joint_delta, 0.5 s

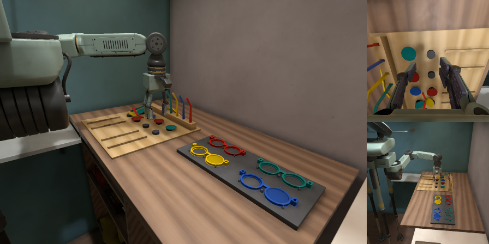R joints -83 101 81 118 78 94 60, 610 171 892, 0 4 -100, -99 11 1, 54. Torso joints 619. Base. Camera 207 -403 1135, 64 67 -37, 73 -68 3

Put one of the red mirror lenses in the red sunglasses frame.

R430476509366523519712500 B500500500
